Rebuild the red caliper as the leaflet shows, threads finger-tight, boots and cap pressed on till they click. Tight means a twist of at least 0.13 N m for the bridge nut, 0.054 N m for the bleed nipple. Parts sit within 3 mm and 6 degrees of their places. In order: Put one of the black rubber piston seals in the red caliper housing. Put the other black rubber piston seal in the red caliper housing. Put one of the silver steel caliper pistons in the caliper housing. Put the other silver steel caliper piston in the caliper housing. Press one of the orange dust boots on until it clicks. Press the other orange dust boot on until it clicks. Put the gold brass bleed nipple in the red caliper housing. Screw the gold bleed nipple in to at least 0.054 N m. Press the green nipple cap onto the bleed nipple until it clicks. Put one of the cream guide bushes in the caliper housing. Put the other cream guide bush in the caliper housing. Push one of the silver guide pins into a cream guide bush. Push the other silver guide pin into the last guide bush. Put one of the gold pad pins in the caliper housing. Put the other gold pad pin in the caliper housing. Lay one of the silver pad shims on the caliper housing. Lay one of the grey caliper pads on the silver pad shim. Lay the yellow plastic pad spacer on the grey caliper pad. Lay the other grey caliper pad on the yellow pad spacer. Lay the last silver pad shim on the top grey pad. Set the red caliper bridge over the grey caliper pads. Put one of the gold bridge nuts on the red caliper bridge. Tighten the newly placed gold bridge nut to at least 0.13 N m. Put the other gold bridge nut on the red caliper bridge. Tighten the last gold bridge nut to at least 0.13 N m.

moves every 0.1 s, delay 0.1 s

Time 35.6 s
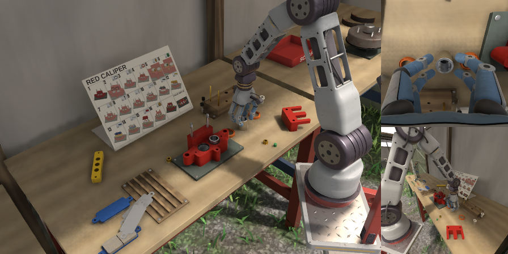C538 R542721548500600500424500435041t518472646i518528647m482528647r482472647e577587497

Rt500510500i500489500m500489500r500511500
Rt500510500i500493500m500493500r500506500
Rt500505500i500495500m500495500r500506500
Rt501500500m500499500r500502500
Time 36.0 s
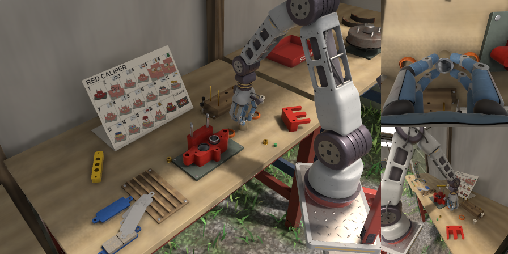C538 R542721548500600500424500435020t518482647i518519647m482518647r482482647e577587497

Rt500508497i500486495m500486495r500514495
Rt500515493i500477489m500477489r500523489
Rt500516493i500476489m500477489r500524488
Rt500513494i500480491m500481491r500522490
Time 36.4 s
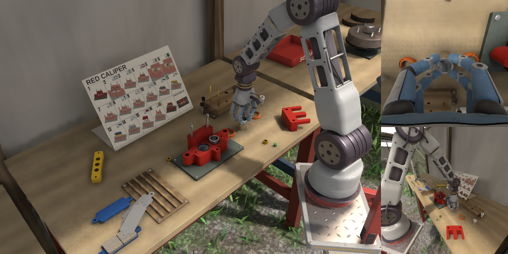C538 R542722548500600500424500435014t519485646i518515646m482515645r482485646e577587497

Rm500482492r500521490
Rm500481492
Ri500480491
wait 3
R499489499
R497478497
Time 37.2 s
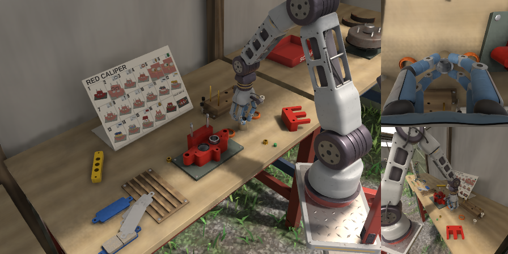C538 R542721548500600500424500435014t519485645i518515645m482515645r482485646e577587497

R490468488500499500500
R481463478t499514494i500478490m500479491r500523489
R473462468t499516493i500475488m500476489r500526487
R469465462t499518492i500472486m500474487r500529485
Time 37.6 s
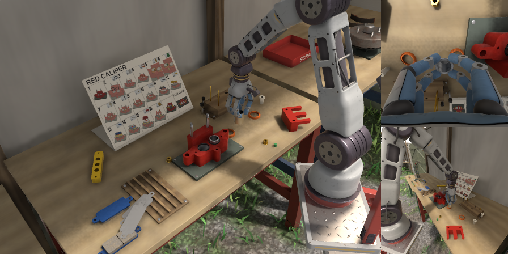C538 R536707542500600501425500434014t519485645i518515645m482515645r482485646e581583488

R466467459t499519491i500471485m500473486r500530484
R465469459499500500500i500472485
R464473457t499518491i500473486m500474487r500529485
R462478456t499517491m500475487r500528485
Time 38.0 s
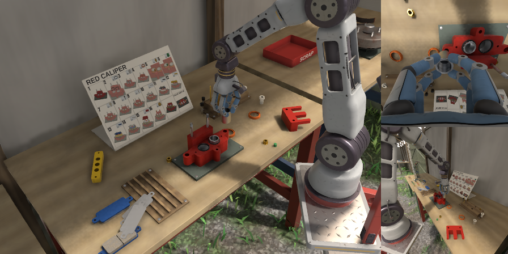C538 R520694525501600501425501434013t519486645i518515645m482514645r482485646e583580476

R461489454t499517492i500474487m500475488r500527486
R463502456
R472521466
R482536479i500473486m500474487r500528485
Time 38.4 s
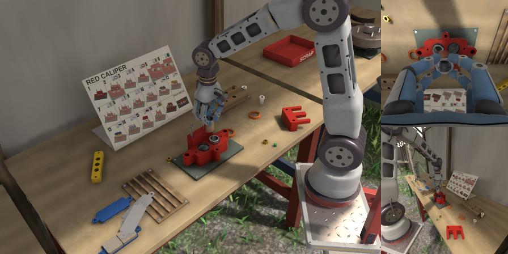C538 R504691507501600501425501434013t519486645i518515645m482514645r482485646e578580471

R491535490
R496524496
R500511499
hold
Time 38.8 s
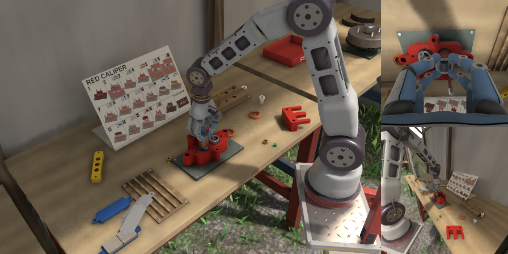C538 R500704503501600500425501434013t519486645i518515645m482514645r482485646e569583473

hold
hold
R500502500
R499504500
R499505500
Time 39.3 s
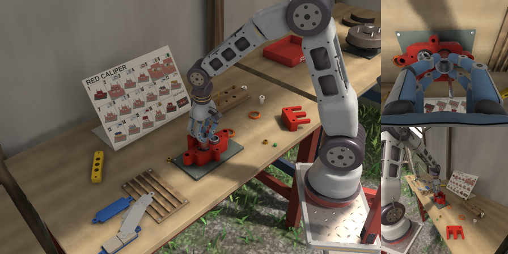C538 R500705503500600500425500434013t519486645i518515645m482514645r482485646e569583473

R500504500
R501504500
R500504500
R500503500
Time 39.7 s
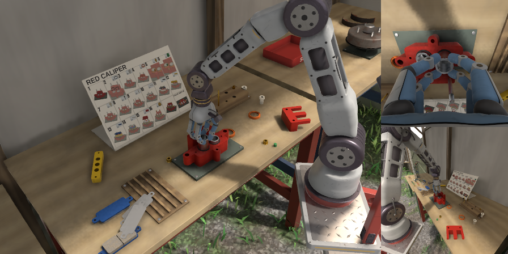C538 R500707503500600500425500434013t519486645i518515645m482514645r482485646e567584474

hold
hold
R500506500
R500513500
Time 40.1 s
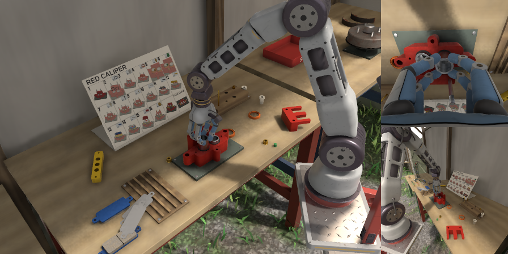C538 R500708503500600500425500434013t519486645i518515645m482514645r482486646e567584474

R500518500
R501519500
R500516500501500500500
R500512500t499513494i501479490m501480491r501522490
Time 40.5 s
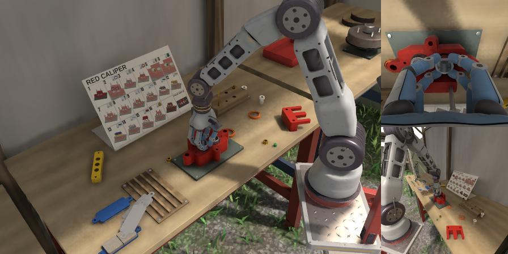C538 R500715503500600500425500434013t519486645i518515645m482514645r482486645e563586476

R500506500t500505498i500493497m500493497r500508497
Rt500499500i500500501m500500501r500500501
Ri500501500m500501500r500499500
Ri500501501
Rt500499500m500501500r500499500
Rt500498500i500504501m500503501r500497501
Rt499493500i500509501m500508501r500491501
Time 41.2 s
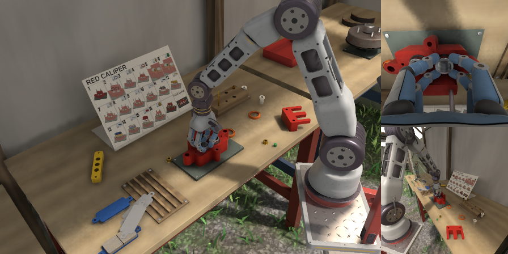C538 R500716503500600501425501434017t519483646i518516645m482516645r482484645e562586476

Rt499491501i500511502m500511502r500489502
Rt499493501i500513503m500513502r500488502
Rt500497501i500513503m500514502r500487502
Rt500498501i500514504m500514503r500495501
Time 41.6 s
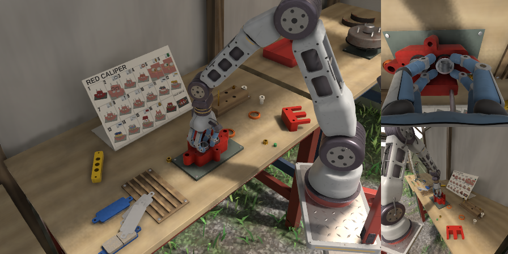C538 R500716503500600501425501434027t518476646i518519644m482520645r482476646e562586476

Ri500515504m500505501
R500505500t500499501i500509503m500502501
Rt500504499i500495499m500493499r500507499
Rt500509498i500488497m500487497r500513497
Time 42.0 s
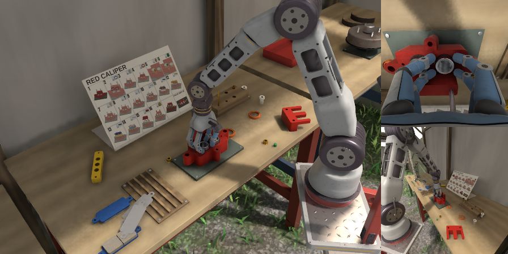C538 R500716503500600501425501434032t519475646i518524646m482528646r482473646e562586476

Rt500511497i500485496m500484496r500516496
R500503500t500508498
R501494500t500501500i500494499m500496499r500504499
R501483500t500497501i500500501m500502501r500499501
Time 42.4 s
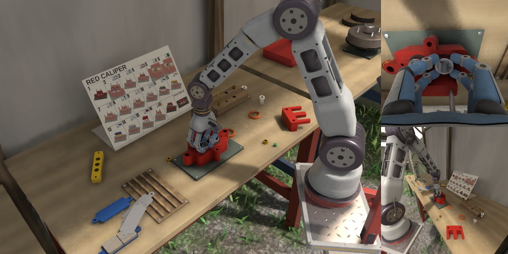C538 R500716503500600501425501434020t519482645i518519645m482518644r482481645e562587476

R501466501t500490502i500508502m500509502r500492502
R502454503t500487502i500515502m500514503r500486502
R510451512t500487501i500515501m500514502r500485501
R518455523r500490500
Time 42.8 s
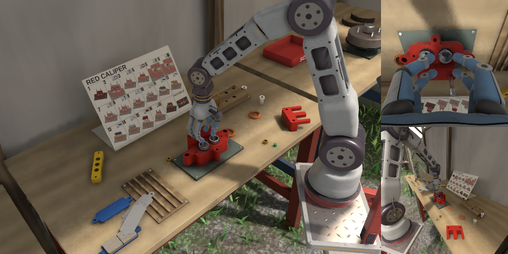C538 R501701504500600501425501434039t519472647i518527647m482527647r482473647e570583473

R527470535r500495500
R533485542
R536496546
R536501547
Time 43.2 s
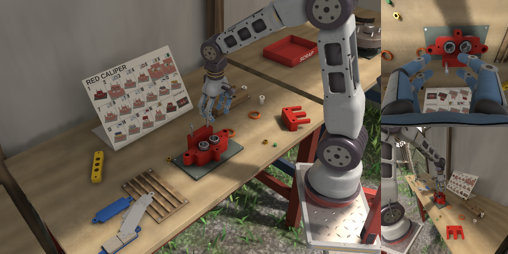C538 R514690519500600501425500434051t519466647i518534647m482533647r482466647e582580473

R536508547
R536514545
R535520544500500500500
R533525543
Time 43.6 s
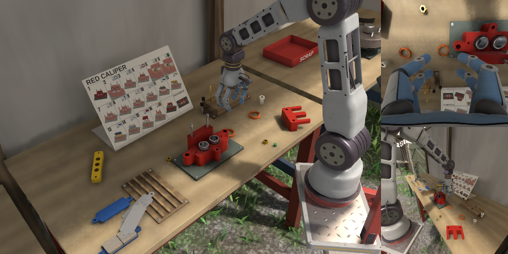C538 R530694538500600500425500434051t519466647i518534647m482533647r482466647e585580478

R531530541
R530534538501500499500
R529537537
R528538535
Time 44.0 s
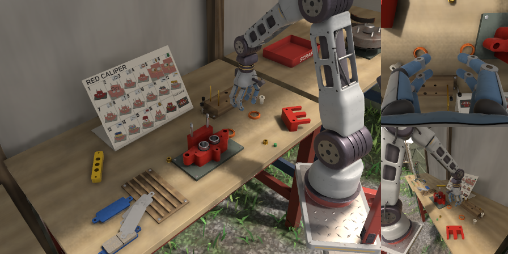C538 R545707555500600500425500434051t519466647i518534647m482533647r482466647e583583491

R525535532
R522531528
R515524520
R509517512
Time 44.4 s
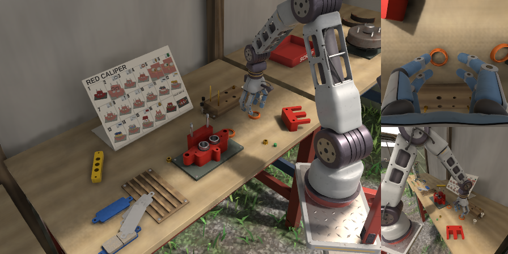C538 R555721567500600500425500434051t519466647i518534647m482533647r482466647e582590506

R504508505
hold
R500500500
hold
R500499500t500502500i500498500m500498500r500502500
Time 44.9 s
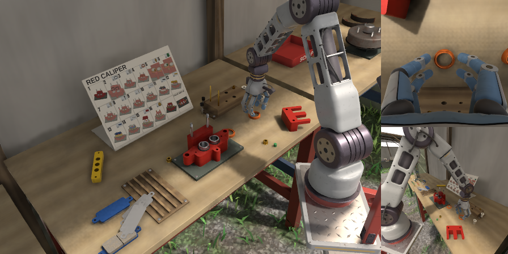C538 R557725569500600500425500434051t519466647i518534647m482533647r482466647e582592510

R497491497t500505500i500495500m500494500r500505500
R494482492t500505500
R485475480t500505500i500495500m500494500r500505500
R476472469t500505500i500495500m500494500r500505500
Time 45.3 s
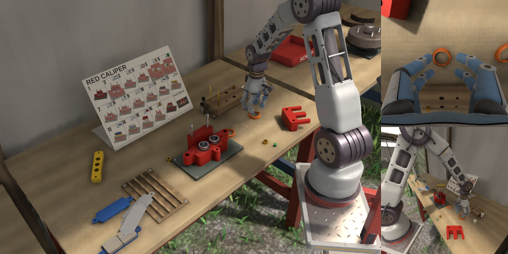C538 R555719567500600500425500434043t519471647i518530647m482529647r482470647e583590507

R469470461t500505500i500495500m500494500r500505500
R467469459t500505500i500495500m500494500r500505500
R467468457t500505500i500495500m500494500r500505500
R467468457t500505500i500495500m500494500r500505500
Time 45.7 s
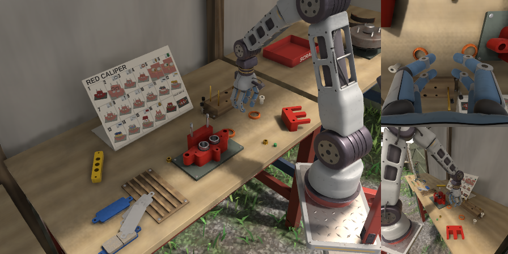C538 R541706551500600501425501434032t519477647i518524647m482522647r482476647e582584492

R466470457t500505500i500495500m500494500r500505500
R465472456t500505500i500495500m500494500r500505500
R464476454t500505500i500495500m500494500r500505500
R463480453t500505500i500495500m500494500r500505500
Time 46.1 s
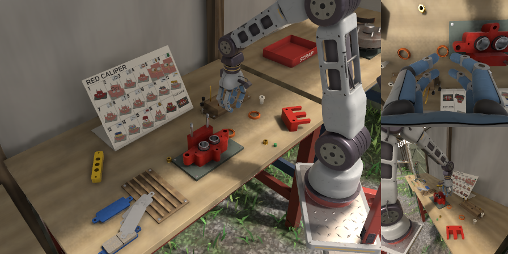C538 R526694532501600501425501434020t519483647i518519647m482515647r482481647e584580479

R462487453t500505500i500495500m500494499r500505500
R462494452t500505500i500495500m500494499r500505500
R464510454t500505500i500495500m500494500r500505500
R468525460t500505500i500495500m500495500r500505500
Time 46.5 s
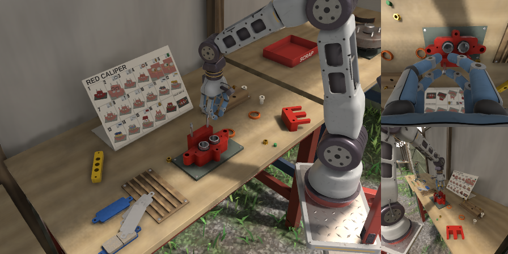C538 R509689513501600501425501434008t519489647i518513647m482508646r482487647e581580472

R478539473t500505500i500495500r500505500
R488545486t500505500i500495500r500505500
R495538495i500495500r500505500
R499526499t500504498i500494497m500493497r500506497
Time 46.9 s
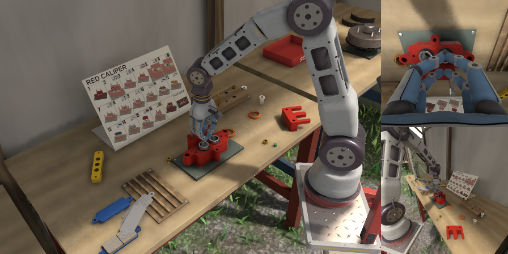C538 R500706503501600501425501434000t519494647i518508647m482506647r482491647e569583473

R501512501t500513494i500482491m500481491r500518491
R501505501t500507496i500490495m500489495r500510495
R500504500t500504499i500495498m500494498r500506498
R500508500t500503499m500495498r500505498
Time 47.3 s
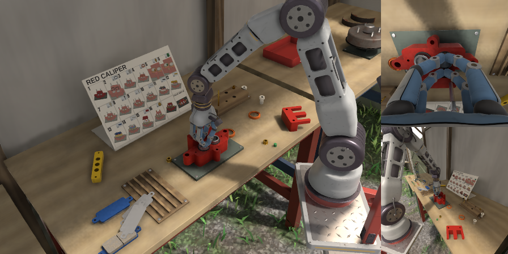C538 R500711503500600501425501434000t519496646i518507646m482504647r482493647e565585475

R500510500i500495498m500495498
R500509500t500503498i500495498m500494497
R500508500t500505497i500491496m500490495r500509496
Rm500490496
Rm500491496
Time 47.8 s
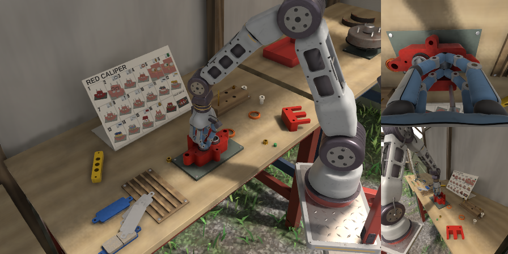C538 R500713503500600501425500434000t519495646i518507646m482504646r482493646e564586475

Rt500507498i500490496m500490496r500511496
R501505500t500508497i500488495m500488495r500512495
R501497500t500509496i500487494m500487494r500513494
R501484500r500513494
R502465503t500500498i500496497m500497497r500504497
R506452509t500483501i500513500m500515500r500486500
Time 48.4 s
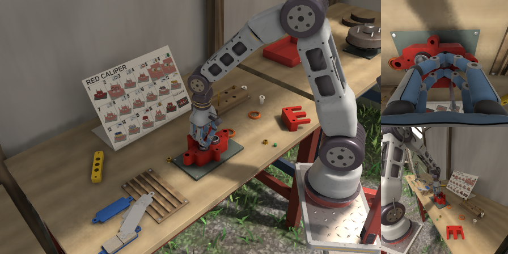C538 R500708503500600501425501434000t519496646i518507646m482504647r482493646e566585475

R517455522t500474501i500526501m500528501r500475501
R528465535t500474501i500526502m500528501r500474501
R535480544
R538493548
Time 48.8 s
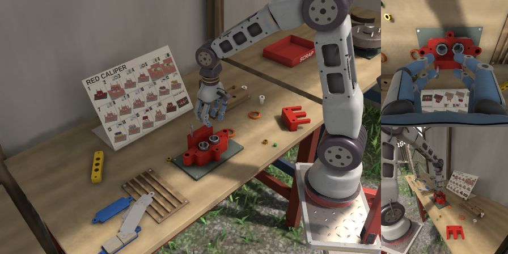C538 R510691514500600500425500434043t519470647i518529647m482529647r482471647e579580472

R539504550
R540509550
R539516549
R537522548
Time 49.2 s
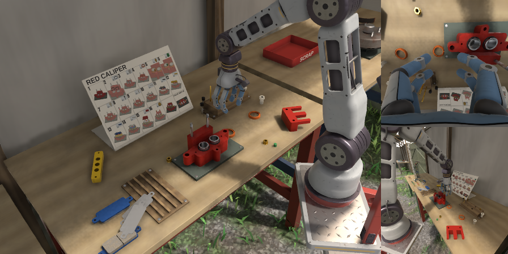C538 R527693534500600500425500434051t519466647i518533647m482534647r482466647e584580477

R535529545
R534534543
R532539541
R530541539
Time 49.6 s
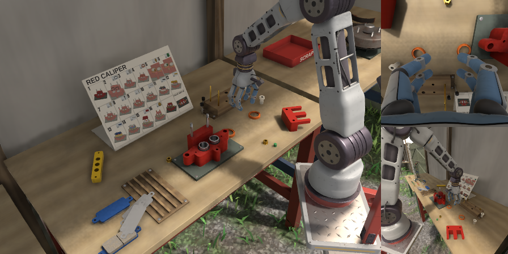C538 R543705553500600500425499434051t519466647i518534647m482534647r482466647e584583489

R527539536
R525535532
R518527523
R511519514
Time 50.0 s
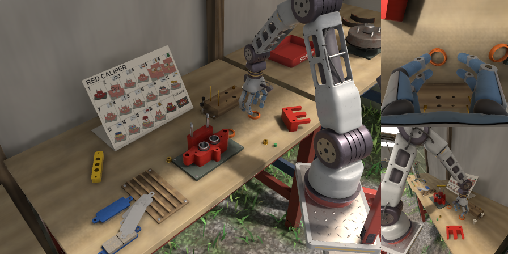C538 R555721567500600499425500434051t519466647i518534647m482534647r482466647e582590505

R505510506
hold
hold
R499500500
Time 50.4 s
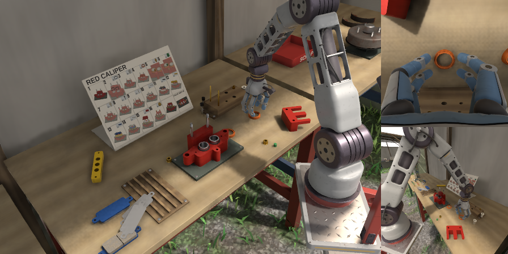C538 R557725569500600500425500434051t519466647i518534647m482534647r482466647e582592510

hold
hold
R500508500
R500515501
R500516501
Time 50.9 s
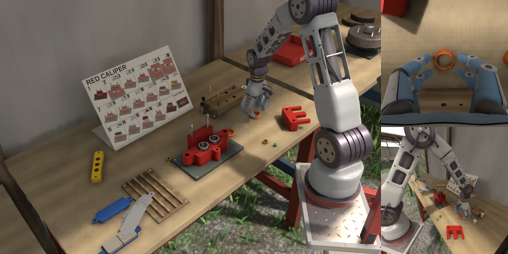C538 R557727569500600500425500434051t519466647i518534647m482534647r482466647e582593511

R500513500
hold
R500502500
Ri500501500
hold
Rt500502500i500498500m500498500r500502500
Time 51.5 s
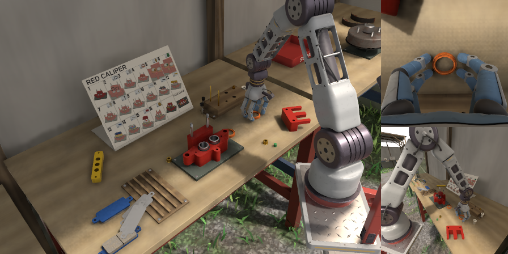C538 R557731569500600500425500434051t519466647i518534647m482534647r482466647e580595514

Rt500506500i500494500m500494500r500505500
Rt500509500i500491500m500491500r500509500
Rt500511500i500488500m500489500r500511500
Rt500506500i500489500m500489500r500512500
Rt500500499i500499500m500499500r500505500
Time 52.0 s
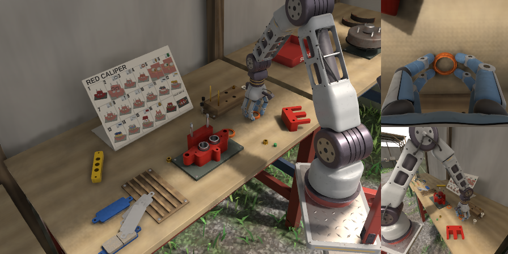C538 R557731569500600500425500434038t519474647i518528647m482528647r482473647e580595514

Rt500504498i500495498m500495498r500504498
Rt500509497i500489496m500489496r500509496
Rt500513497i500483495m500483495r500514495
Rr500514496
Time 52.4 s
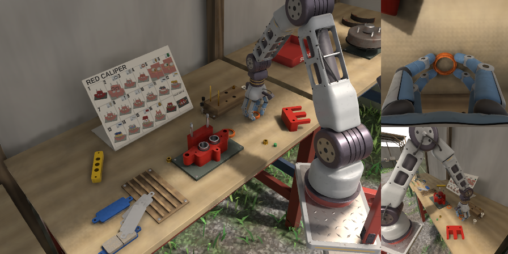C538 R557731569500600500425500434035t519476646i518526646m482526646r482475646e580595514

hold
hold
Rr500513496
hold
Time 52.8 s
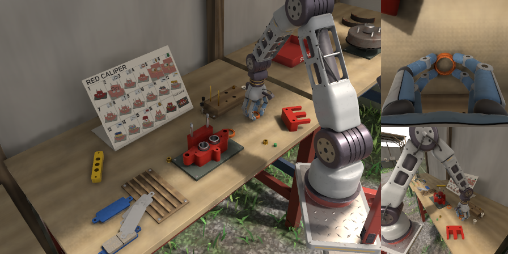C538 R557731569500600500425500434030t519478646i518524646m482523646r482477646e580595514

hold
R499491498
R496480494
R487473482
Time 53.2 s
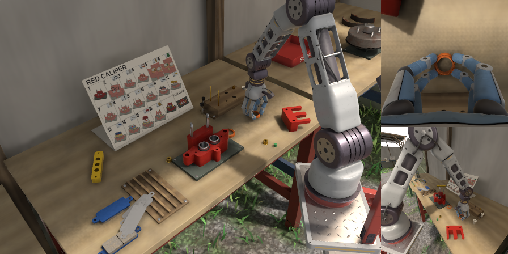C538 R557729569500600500425500434028t519479646i518523646m482522646r482478646e581594513

R477471469
R471469459
R469469456
R468469455
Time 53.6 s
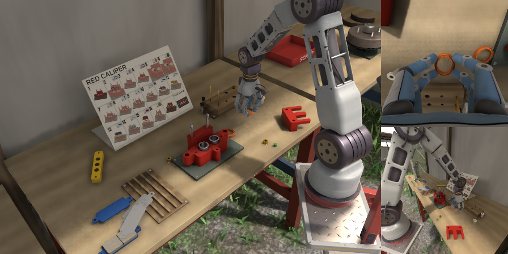C538 R546716555500600501425501434027t519479646i518523646m482522646r482478645e581587499

R467468455
R467468455
R467470454
R466472454
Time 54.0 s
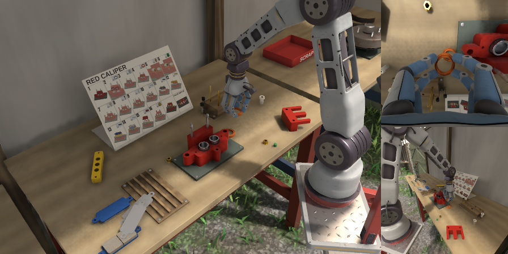C538 R531702536501600501425501434027t519479646i518523646m482522646r482478645e582582483

R466475453
R466487453
R468504456
R477526470
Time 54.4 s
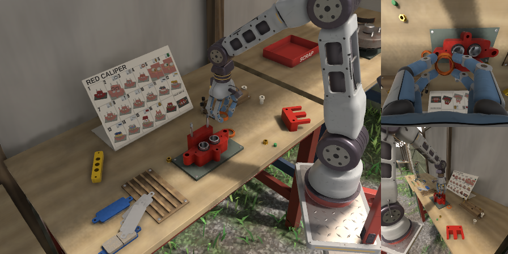C538 R516695517501600501425501434027t519479646i518522646m482522646r482479645e583579473

R488541485
R496539495
R499526499499500501500
R500513500
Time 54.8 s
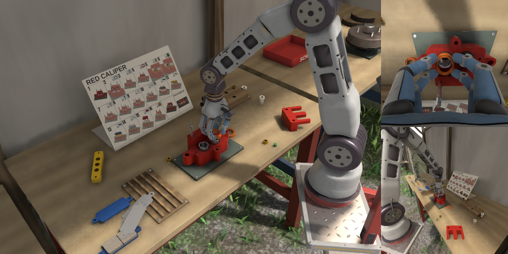C538 R511709511501600500425501434027t519479646i518522646m482522646r482479645e573582476

hold
hold
hold
R498502502
R497504503
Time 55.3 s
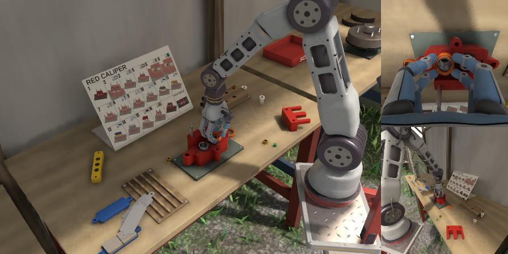C538 R511711511500600500425500434027t519479646i518522646m482522646r482479645e571583477

hold
R499501501
R500503500
R500507500t500506498i500491498m500492498r500508498
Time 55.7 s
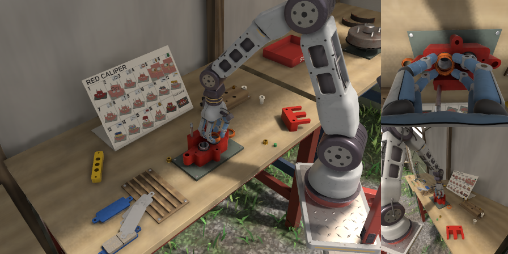C538 R510712512500600500425500434027t519479646i518522646m482522646r482479645e570584478

Rt500502499i500497499m500497499r500503499
Rt500499500i500501500m500501500r500499500
hold
Rt500499500r500499500
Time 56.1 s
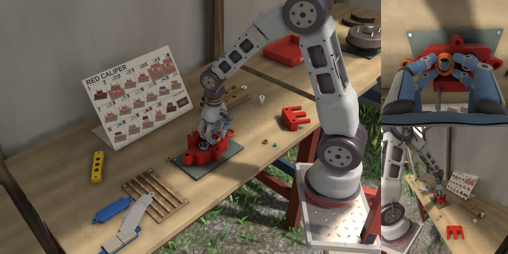C538 R510714512500600500425500434030t519478646i518524646m482523646r482477645e569584478

Rt500499500i500501500m500501500r500499500
Rt500497500i500503500m500503500r500497500
Rt500493500i500506500m500506500r500493500
R500501500t500492500i500507500m500507500r500492501
Rt500495500i500504500m500504500r500495501
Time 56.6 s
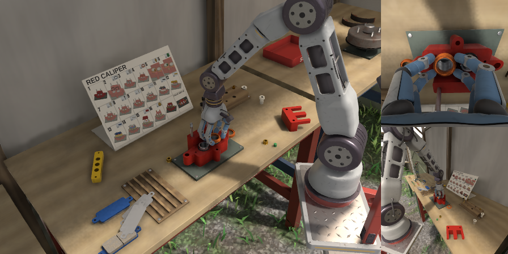C538 R510714512500600500425500434039t519473646i518528646m482527646r482473646e569584478

Ri500501501r500499501
hold
hold
Ri500499500
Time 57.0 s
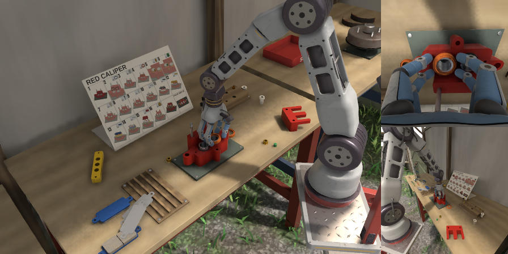C538 R510714512500600500425500434045t519469646i518531647m482530646r482470647e569584478

R500497500
R500491500
R500489500t500502501i500496500m500498501r500503500
Rt500506501i500493500m500494501r500507500
